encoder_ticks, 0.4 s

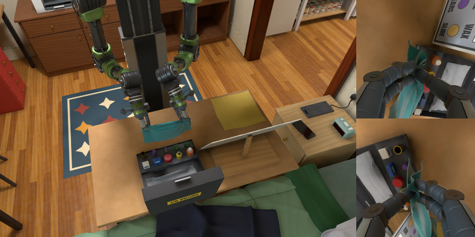R joints -18 -13 128 -14 -70 -150, 455 -117 208, 12 13 -98, -98 17 -10, 0, tips 0 -9 146, 12 5 147, -12 4 148. L joints -36 -2 119 -36 -85 -142, 463 63 210, 8 13 -99, 98 19 10, 0, tips 0 7 144, 12 -7 146, -12 -8 145. Torso joints 744. Base. Camera 1245 -159 1198, -61 15 -77, 29 96 -4
1842,1897,3509,1885,1250,341,0,0,-9,146,12,5,147,-12,4,148,1643,2020,3398,1635,1083,429,0,0,7,144,12,-7,146,-12,-8,145,744,0,0,2048

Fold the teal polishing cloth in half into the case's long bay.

1888,1962,3445,1913,1268,306,0,0,5,140,12,-5,142,-12,-7,142,1670,2079,3325,1641,1119,421,0,0,1,141,12,-2,143,-12,-2,143,744,0,0,2048
